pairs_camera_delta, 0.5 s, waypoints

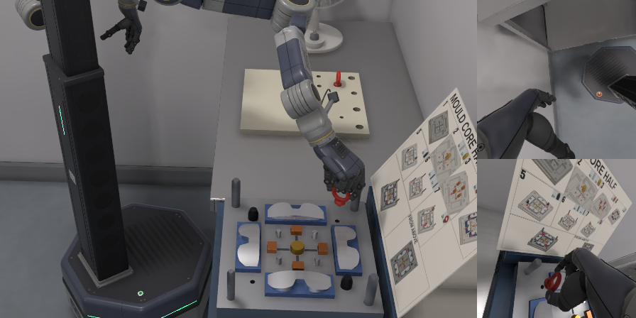R 230 71 1459, -1 78 62, 83 36 -43, 24, tips 15 19 124, 15 72 125, 6 45 63, -10 42 56, -22 42 51. L -390 -372 2124, -64 72 25, -57 -23 -79, 96, tips 15 12 123, 21 -106 124, 4 -106 125, -13 -107 122, -28 -104 102. Base. Camera 1087, 1 -79 -62

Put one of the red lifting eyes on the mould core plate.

R: position x=-2 y=+28 z=+9 rotation rx=-0.4 ry=-0.7 rz=-0.7 grip=-15 thumb thumb_x=+1 thumb_y=+21 thumb_z=-5 index index_x=+3 index_y=-20 index_z=-5 middle middle_x=+0 middle_y=+0 middle_z=+0 ring ring_x=+0 ring_y=+0 ring_z=+0 little little_x=+0 little_y=+0 little_z=+0 | L: position x=+0 y=+0 z=+1 | base forward=+0 left=+0 turn_left=+0.0
